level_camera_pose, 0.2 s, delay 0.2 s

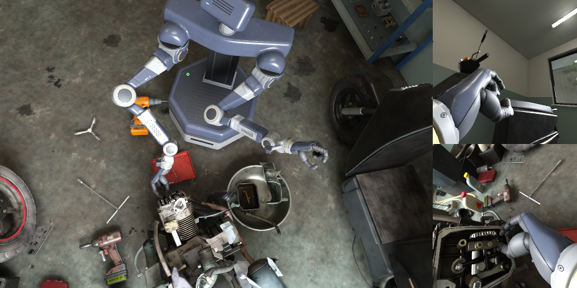R -94 1351 270, 39 43 -81, -85 50 -14, 19, tips 15 31 124, 24 62 125, 7 69 128, -10 40 66, -21 39 60. L 511 964 315, 57 -4 -82, -40 86 -32, 12, tips 18 -28 106, 17 -66 108, 6 -43 74, -10 -40 66, -22 -39 60. Base. Camera 1641, 10 92 37, 99 -11 0
R476838318539543419415550486019t500500500i500500500m500500500r500500500l500500500 L628741329557496418460586468012t500500500i500500500m500500500r500500500l500500500 B500500500

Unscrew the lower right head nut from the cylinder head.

R477838317539543419415551486016m500494497r500500499 L628741329557496418460586468013m500499499
